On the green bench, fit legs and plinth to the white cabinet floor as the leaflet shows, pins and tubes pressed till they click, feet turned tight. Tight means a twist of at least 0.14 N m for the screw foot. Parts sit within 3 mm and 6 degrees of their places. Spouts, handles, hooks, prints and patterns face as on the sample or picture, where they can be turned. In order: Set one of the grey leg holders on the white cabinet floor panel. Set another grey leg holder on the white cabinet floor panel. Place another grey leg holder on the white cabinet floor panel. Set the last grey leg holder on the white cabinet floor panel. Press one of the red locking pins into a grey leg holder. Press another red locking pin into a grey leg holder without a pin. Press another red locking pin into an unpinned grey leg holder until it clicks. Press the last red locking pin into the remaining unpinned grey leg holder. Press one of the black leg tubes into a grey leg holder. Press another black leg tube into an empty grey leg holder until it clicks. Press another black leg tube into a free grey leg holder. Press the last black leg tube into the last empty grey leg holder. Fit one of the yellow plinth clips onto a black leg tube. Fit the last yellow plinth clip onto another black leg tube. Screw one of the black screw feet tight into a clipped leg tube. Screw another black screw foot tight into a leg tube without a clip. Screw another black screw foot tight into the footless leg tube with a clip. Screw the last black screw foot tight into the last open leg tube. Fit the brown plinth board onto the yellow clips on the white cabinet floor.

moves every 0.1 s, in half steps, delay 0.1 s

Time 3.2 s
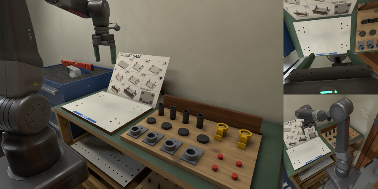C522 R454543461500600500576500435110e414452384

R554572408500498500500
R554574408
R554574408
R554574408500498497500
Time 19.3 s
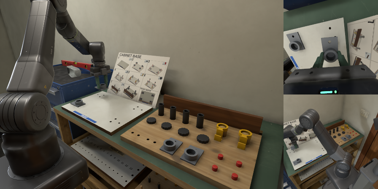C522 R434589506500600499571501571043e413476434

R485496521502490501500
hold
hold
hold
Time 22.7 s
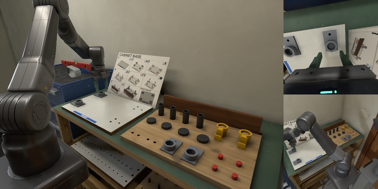C522 R433596509500600500568500573059e413478437

R567494396500532500500
R567496396500534500500
R567498396500534500500
R568500394498534499500
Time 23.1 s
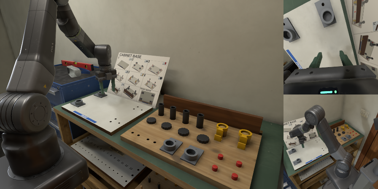C522 R449592485500600500585500552059e420469424

R568500394498532499500
R567498396500532500500
R569498397500534500500
R569498397498534499500
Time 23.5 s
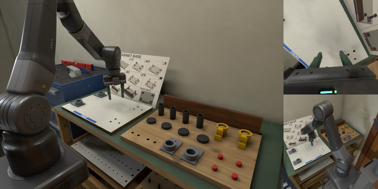C522 R462592465500600500595500532059e427464413

R567500396498532499500
R567500396498532499500
R569500397498534499500
R569498397498534499500
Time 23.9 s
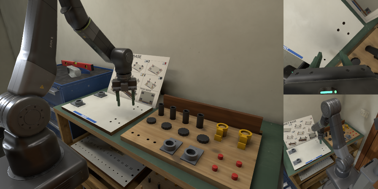C522 R479592439500600500600500504059e435461403

R568498394498532499500
R569498397498532499500
R569500397498534499500
R569500397498534499500
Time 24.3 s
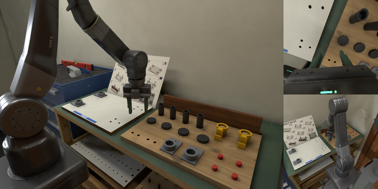C522 R494592417500600500598500478059e442460394

R569500397500532500500
R569500397500532500500
R568498398498532499500
R562498407498530499500
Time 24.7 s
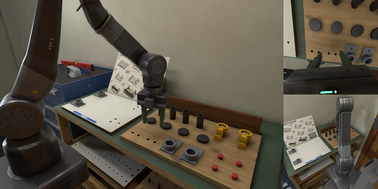C522 R509592394499600501589501454059e452461385

R548500429498522499500
R534500453498514499500
R516498477498508499500
hold
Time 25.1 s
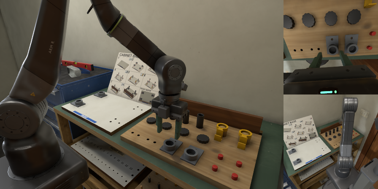C522 R519592379499600501580501440059e459464378

hold
hold
R497514500
R496530502
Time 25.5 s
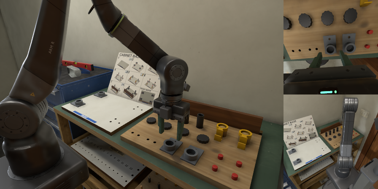C522 R521592377500600500579500438059e459464378

R498540503
R498540503
R499534502
R497528500500500500460
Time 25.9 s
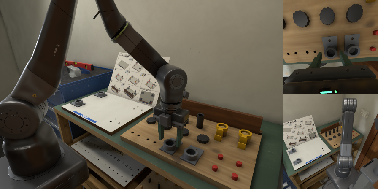C522 R521600377500600500579500438059e465467379

R497516500500500500460
R498504499500500497460
hold
R497498500500500500460
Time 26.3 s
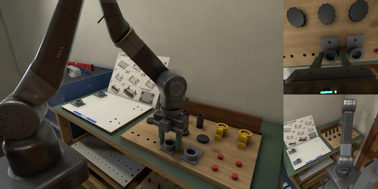C522 R521604377500600500579500438053e468469380

R497498500500500500490
R497494500500500500490
R494478501500502500490
R490462507500506500500
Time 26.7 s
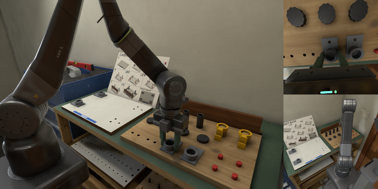C522 R521604377500600500579500438043e467469380

R465456532500526500500
R436460558500546500500
R419472572500560500500
R412482578502566501500
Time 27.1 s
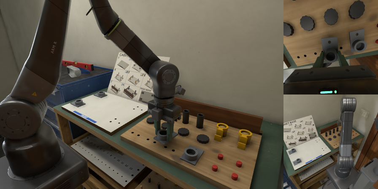C522 R516597382500600500569500428043e457463382

R412488582502568501500
R409490582502568501500
R410490581502568501500
R410488581502568501500
